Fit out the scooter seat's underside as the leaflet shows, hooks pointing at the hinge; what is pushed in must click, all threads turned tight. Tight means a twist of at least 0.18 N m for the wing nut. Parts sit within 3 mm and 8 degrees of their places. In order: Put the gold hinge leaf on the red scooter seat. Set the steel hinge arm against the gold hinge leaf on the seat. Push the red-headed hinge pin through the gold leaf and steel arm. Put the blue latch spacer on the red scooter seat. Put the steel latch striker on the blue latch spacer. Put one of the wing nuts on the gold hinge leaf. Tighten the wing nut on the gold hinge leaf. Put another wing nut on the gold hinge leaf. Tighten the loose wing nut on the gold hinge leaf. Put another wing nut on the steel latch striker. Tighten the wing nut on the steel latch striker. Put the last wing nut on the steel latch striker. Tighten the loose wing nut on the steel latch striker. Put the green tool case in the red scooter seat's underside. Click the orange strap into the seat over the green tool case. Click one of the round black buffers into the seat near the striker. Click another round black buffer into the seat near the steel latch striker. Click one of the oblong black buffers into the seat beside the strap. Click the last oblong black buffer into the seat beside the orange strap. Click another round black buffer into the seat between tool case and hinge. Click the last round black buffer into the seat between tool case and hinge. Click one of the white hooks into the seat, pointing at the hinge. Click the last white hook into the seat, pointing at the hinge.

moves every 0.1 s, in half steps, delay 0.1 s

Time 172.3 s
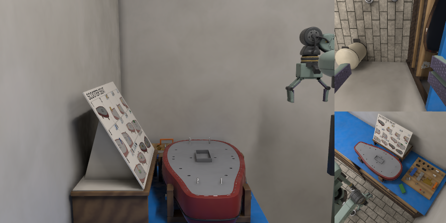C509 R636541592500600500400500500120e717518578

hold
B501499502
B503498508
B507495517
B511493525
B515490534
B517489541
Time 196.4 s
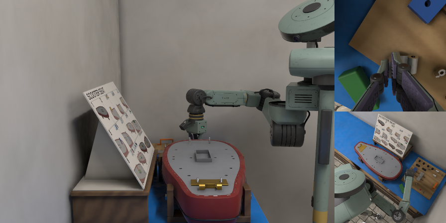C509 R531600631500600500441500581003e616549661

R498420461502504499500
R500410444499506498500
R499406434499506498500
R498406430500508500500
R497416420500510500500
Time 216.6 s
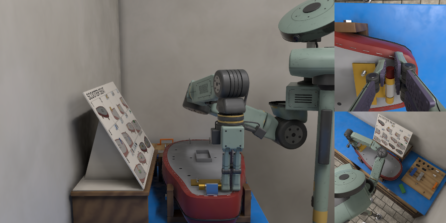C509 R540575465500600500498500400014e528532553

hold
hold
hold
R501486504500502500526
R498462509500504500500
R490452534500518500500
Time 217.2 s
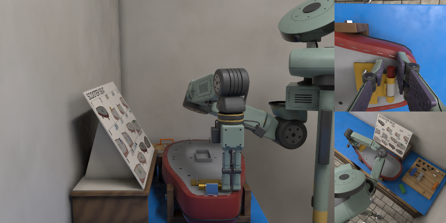C509 R540573466500600500498500400024e528532553

R480468572500540500500
R473486602500556500500
R469494616500564500500
R470496613500564500500
R472500611502564499500
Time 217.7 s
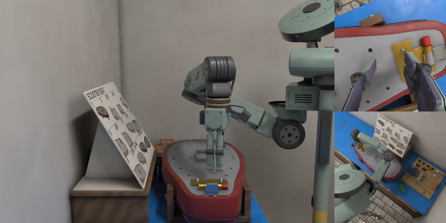C509 R534567487500600499458499409047e529526573

R470502613502564499500e517504609
R470502612502562499500e515522604
R468502614502564499500e524518605
R468502614502564499500
R471500615502564499500
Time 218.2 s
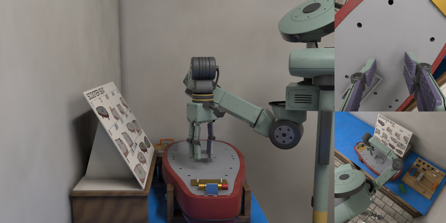C509 R526567516499600500416499446047e533527601

R472502611499562498500
R470502613499564498500
R469502616502564499500
R470500613502564499500
R469500610502562499500
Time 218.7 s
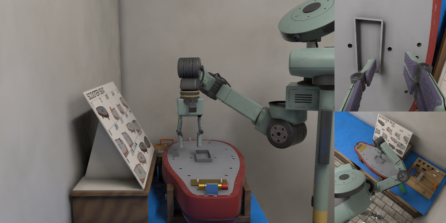C509 R519567545500600500400500499047e548528626

R468502614502564499500
R468502614502564499500
R472502611500562500500
R472500611500562500500
R472502611502562499500
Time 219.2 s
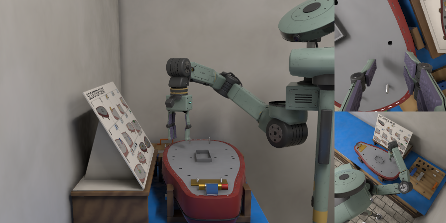C509 R511567574500600499416501554047e565528641

R470506612502562499500
R470510612502562501500
R470514613502562501500
R470528607502560499500
R472546598500556500500
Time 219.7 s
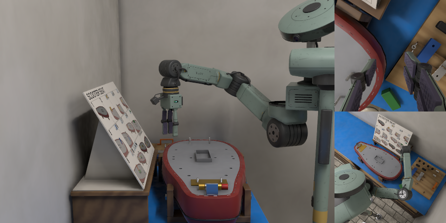C509 R504570603500600500456500590047e578528648

R476566589500550500500
R478576580502544501500
R479578570502540501500
R485562554501530502500
R491542536501520502500
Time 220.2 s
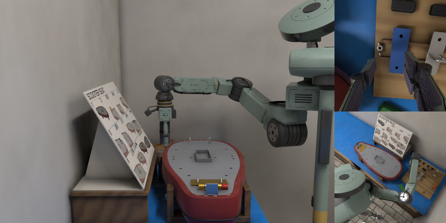C509 R498587624501600500496500600047e583534652

R496518516
hold
R500498500500500500500
hold
hold
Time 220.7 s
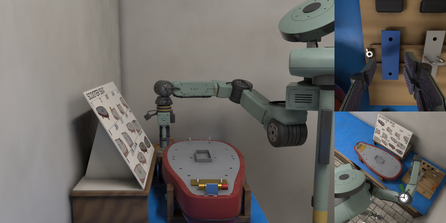C509 R497591627500600500503500600047e583536653

R499514498
R500528500
R500536500
R501534502
R502528499
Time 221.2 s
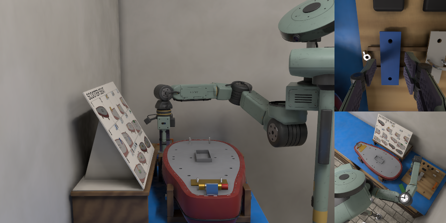C509 R497596627500600500503500600047e583538654

R500522500
hold
R500504500
hold
R500500500500502500476
hold
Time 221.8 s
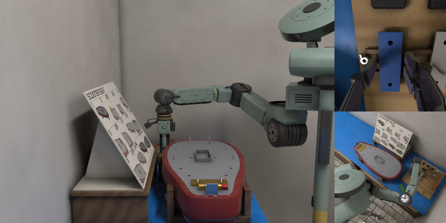C509 R497600627500600500503500600047e583540655

hold
hold
hold
hold
hold
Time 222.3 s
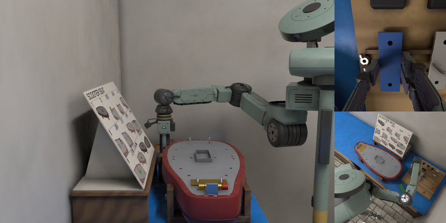C509 R497600627500600500503500600035e583540655

hold
hold
hold
hold
hold
R505474495
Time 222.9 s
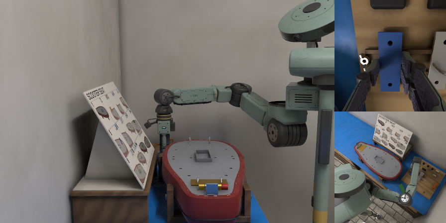C509 R497600627500600500503500600035e583540655

R511448487
R523422471
R536414457
R544410449
R545410445
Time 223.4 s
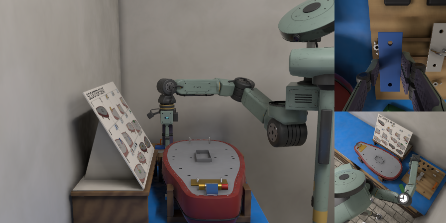C509 R501586622500600500503500600035e586533653

R550424437e513476493
R556438431e508496500
R564454423499498498500e510494499
R569466418
R570478413
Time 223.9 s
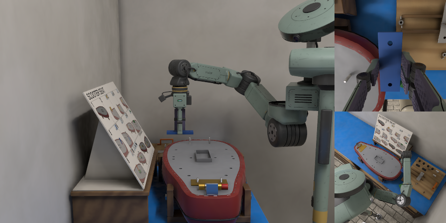C509 R515568606500600500503500600035e591527651

R569488416e505490495
R556502431e489514505
R541512452e486520508
R522512473
hold
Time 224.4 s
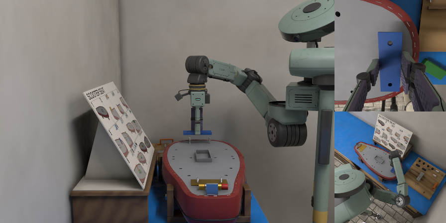C509 R530566588500600501502499600035e591525651

hold
hold
R499502498
hold
R499506498
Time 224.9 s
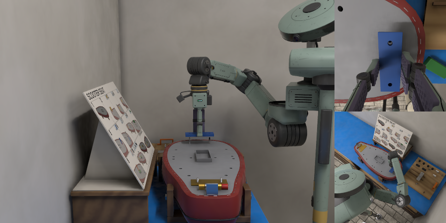C509 R531567586500600500503500600035e591526651

R499510498
R500512500
R500512500
R502512499
R502512499
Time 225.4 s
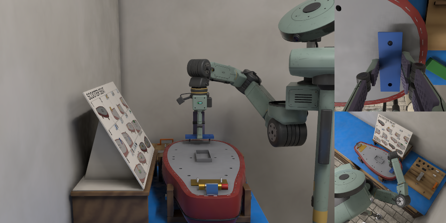C509 R531569586500600500503500600035e591526651

R500512500
R500512500
R500512500
R500512500
R500512500
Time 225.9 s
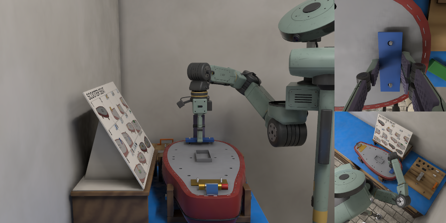C509 R531572586500600500503500600035e591528652

R500512500
R500508500
hold
hold
R500500500500500500511
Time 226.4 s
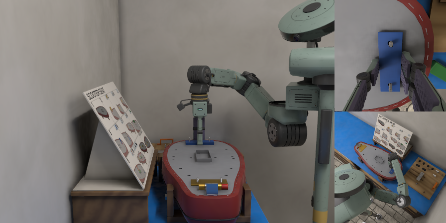C509 R531575586500600500503500600035e591529652

hold
hold
hold
hold
hold
R499488502
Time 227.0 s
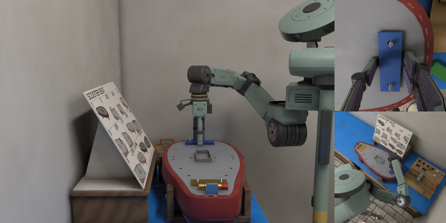C509 R531575586500600500503500600046e591529652

R496464507
R485452529
R466456561
R455474587
R451500596
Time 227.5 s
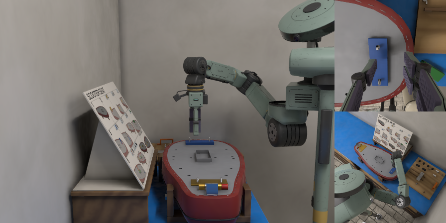C509 R527566594500600500502500600046e592527652

R450518598
R449526596
R450532594
R452538591
R452544591
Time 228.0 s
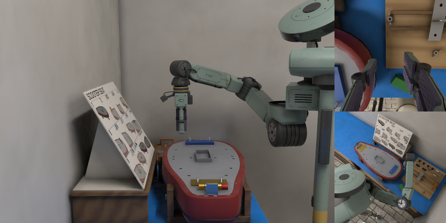C509 R514571619501600499503501600046e592535655

R451546589e494508502
R452546591502502501500e491502498
R450546592e485512500
R456542582
R464534566
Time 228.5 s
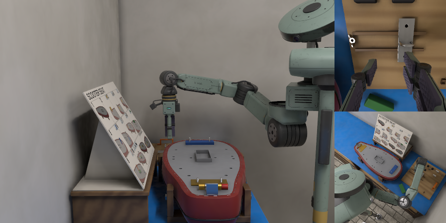C509 R502582642501600499504501600046e589539656

R476522544
R489510520
hold
R499500498
hold
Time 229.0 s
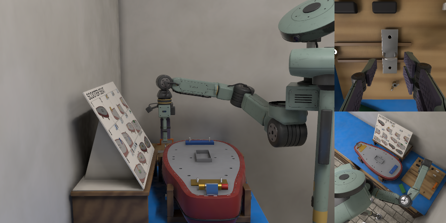C509 R498586649501600500503500600046e586542656

R500512500
R499534498
R498550499
R498556499
R500550500
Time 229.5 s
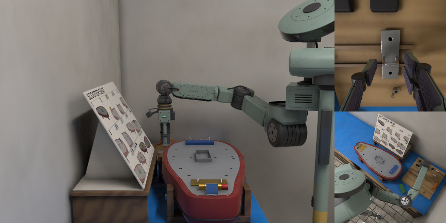C509 R497593649500600500503500600046e586545657

R500540500
R500524500
hold
hold
hold
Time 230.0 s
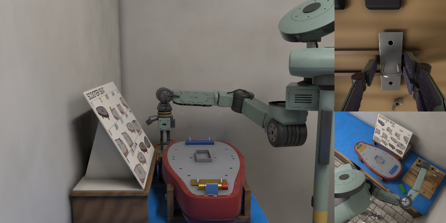C509 R497600649500600500503500600046e587549658

R500500500500498500477
hold
hold
hold
hold
hold
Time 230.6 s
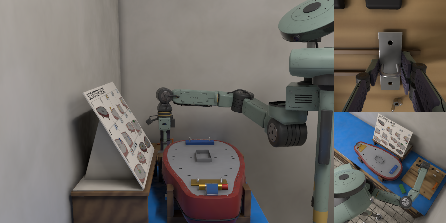C509 R497600649500600500503500600036e587549658

hold
hold
hold
hold
R506478490
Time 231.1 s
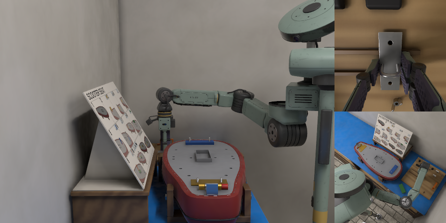C509 R497600649500600500503500600035e587549658

R513454478
R526436452
R537432430
R542432418
R544432418
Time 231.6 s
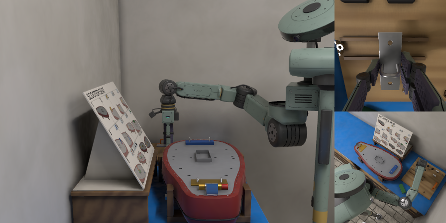C509 R502589640500600501503499600035e590542657

R544432418
R546432415
R547438411
R548448409
R551462404
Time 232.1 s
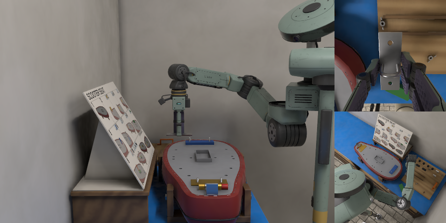C509 R514572618500600501502499600035e594531654

R554472399
R554482399
R550488402e488478487
R542498416e478500495
R529510445e472520505
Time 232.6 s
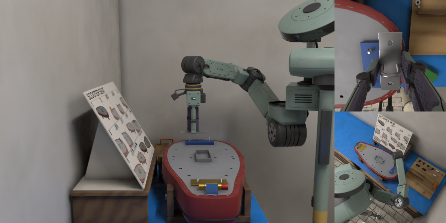C509 R527565593500600501503499600035e594523650

R515510471e479522508
R506504490
hold
hold
hold
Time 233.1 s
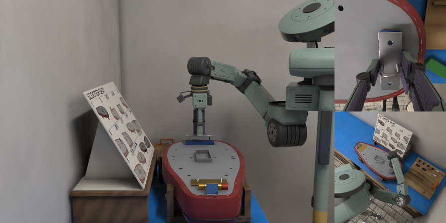C509 R531567586500600500503500600035e591526651

R498500501
R498504501
R498506501
R500508500
R500510500
R500510500
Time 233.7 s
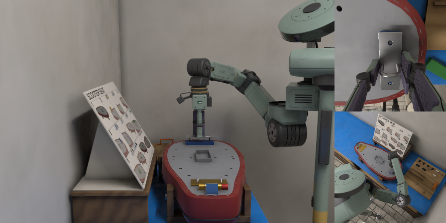C509 R531568586500600500503500600035e590526651

R500510500
R502508499
R500510500
R500510500
R500508500
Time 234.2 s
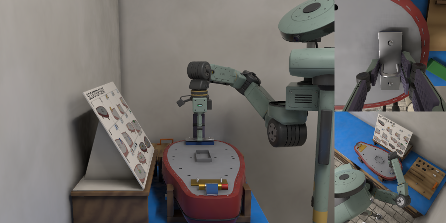C509 R531571586500600500503500600035e590528652

R500508500
hold
R500502500
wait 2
R500502500500500500511
hold
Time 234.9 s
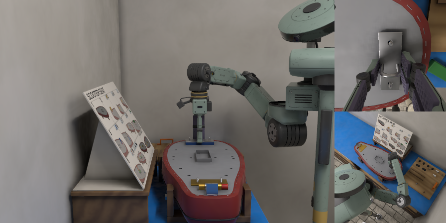C509 R531573586500600500503500600035e590528652

hold
hold
hold
hold
R500486500
R500462500
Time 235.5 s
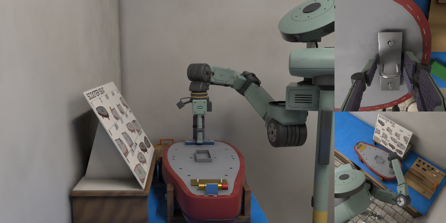C509 R531573586500600500503500600046e590528652

R499440511500504500476
R496432532500510500500
R491448560500518500500
R487484582500524500500
R484516595500528500512
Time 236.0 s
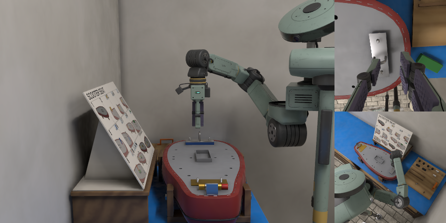C509 R530559594500600500511500599029e594524651

R484536597500528500500
R487546592500528500500
R485552593502528499500
R487554590502528499488
R486556587501526502500
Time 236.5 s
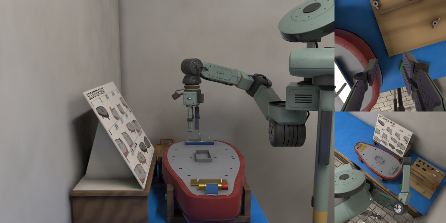C509 R526570618501600500535500594045e604531655

R486560588501526502500
R488560586502526501500
R487560584502526499500
R485558585500526500500e507536511
R488554578501522502500e504534509
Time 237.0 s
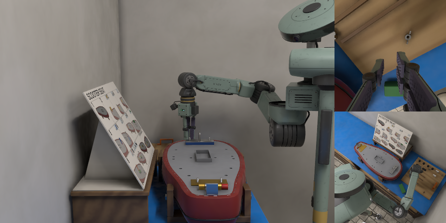C509 R523585640501600499556500583021e609539658

R490544565502518501500e504526507
R494528539502512501500
R496512516
hold
R500498500
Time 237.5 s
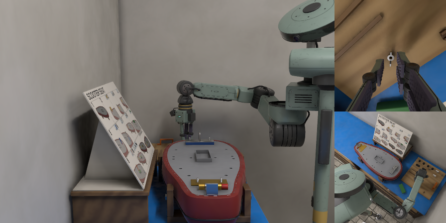C509 R521593652500600500565500576021e610545660

hold
hold
R500514500500506500500
R500528500500510500500
R502536499499508498500
R502534499
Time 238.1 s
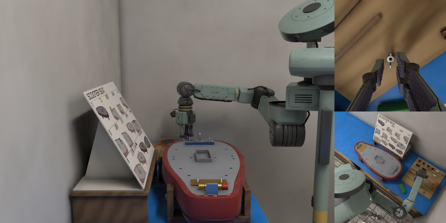C509 R521595652500600500568500573021e610546660

R500528500
R500522500
hold
hold
hold
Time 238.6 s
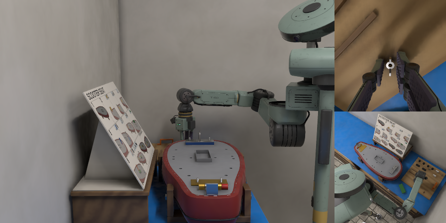C509 R521602652501600500569500573021e610549661

R500500500500502500478
hold
hold
hold
hold
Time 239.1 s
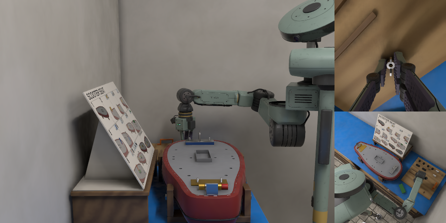C509 R521602652501600500569500572012e610549661

hold
hold
hold
hold
hold
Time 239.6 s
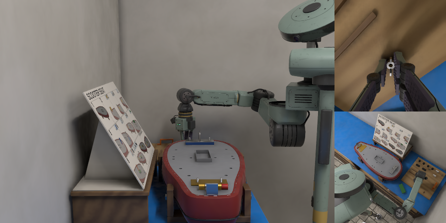C509 R521602652501600500569500572011e610549661

R501478489500492500500
R502454475500482500500
R505438447500466500500
R506436422500452500500
R507436409500444500500
